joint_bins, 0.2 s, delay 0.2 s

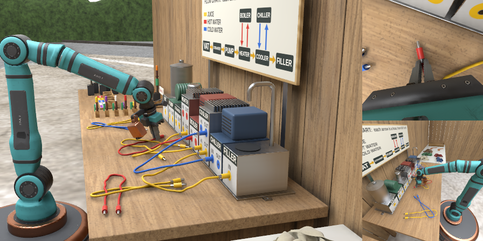R joints 18 -6 120 16 54 126, 602 -122 15, 27 14 -95, 47 -88 0, 8. Base. Camera 144 -1854 536, 31 92 -24, 95 -32 -1

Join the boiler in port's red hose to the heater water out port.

130 126 120 125 137 137 0 128 128 128
